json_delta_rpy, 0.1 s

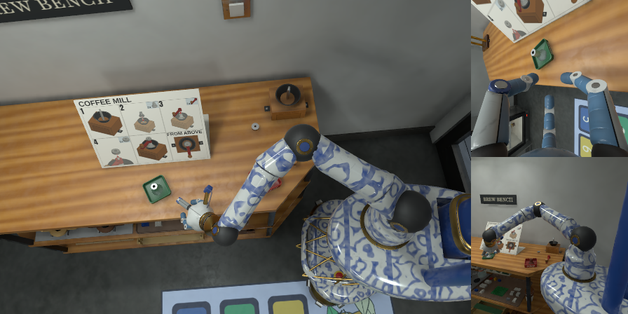R 690 -31 118, 62 -41 -68, -57 36 -74, 42, tips 0 -29 147, 26 14 147, -26 15 147. Base. Camera 435 215 1294, 8 -34 -94, -100 -8 -6

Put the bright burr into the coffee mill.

{"arm": {"position": {"x": 22.5, "y": -12.4, "z": -5.6}, "rotation": {"roll": -0.2, "pitch": -0.2, "yaw": 0.3}}}
